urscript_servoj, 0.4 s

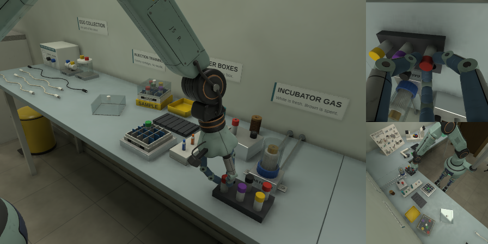R joints 31 31 105 -11 22 -82, 437 -317 61, 15 -26 -95, 49 86 -16, 19, tips 0 -17 147, 16 9 147, -15 9 148. Torso joints 247. Base. Camera -2 -529 469, 68 56 -47, 65 -76 4
servoj([0.5364, 0.5434, 1.8280, -0.1893, 0.3762, -1.4307])
rq_move(220)
set_thumb([0.000, -0.017, 0.147])
set_index([0.016, 0.009, 0.147])
set_middle([-0.015, 0.009, 0.148])
set_torso([0.247])
set_base([0.000, 0.000, 0.0000])

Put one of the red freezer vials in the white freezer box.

servoj([0.5379, 0.5240, 1.8283, -0.1795, 0.3945, -1.4424])
rq_move(250)
set_thumb([0.000, -0.009, 0.144])
set_index([0.007, 0.003, 0.143])
set_middle([-0.007, 0.004, 0.143])
